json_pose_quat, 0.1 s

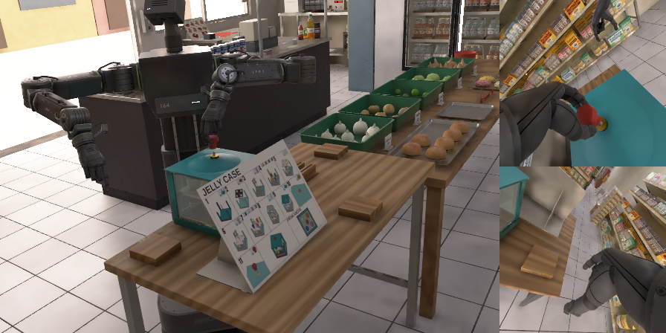R 573 -258 227, 0 0 -100, 90 43 0, 46, tips 12 -1 104, 13 79 106, 5 36 62, -8 33 55, -18 33 50. L 460 80 284, 0 0 -100, -83 56 0, 33, tips 13 -16 104, 21 -62 105, 5 -62 105, -8 -35 47, -18 -35 43. Base. Camera 1929 5 763, -92 12 -37, 16 98 -8
{"right": {"position": [0.573, -0.258, 0.227], "rotation": [0.001, -0.535, -0.845, 0.001], "gripper": 0.046, "thumb": [0.012, -0.001, 0.104], "index": [0.013, 0.079, 0.106], "middle": [0.005, 0.036, 0.062], "ring": [-0.008, 0.033, 0.055], "little": [-0.018, 0.033, 0.050]}, "left": {"position": [0.460, 0.080, 0.284], "rotation": [0.001, 0.467, -0.885, 0.000], "gripper": 0.033, "thumb": [0.013, -0.016, 0.104], "index": [0.021, -0.062, 0.105], "middle": [0.005, -0.062, 0.105], "ring": [-0.008, -0.035, 0.047], "little": [-0.018, -0.035, 0.043]}, "base": [0.000, 0.000, 0.000]}

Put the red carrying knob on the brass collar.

{"right": {"thumb": [0.012, 0.000, 0.104], "ring": [-0.008, 0.034, 0.055]}, "left": {"position": [0.459, 0.078, 0.283], "rotation": [0.001, 0.463, -0.886, 0.000], "gripper": 0.018, "thumb": [0.014, -0.030, 0.102], "index": [0.019, -0.055, 0.104], "middle": [0.005, -0.054, 0.103]}}
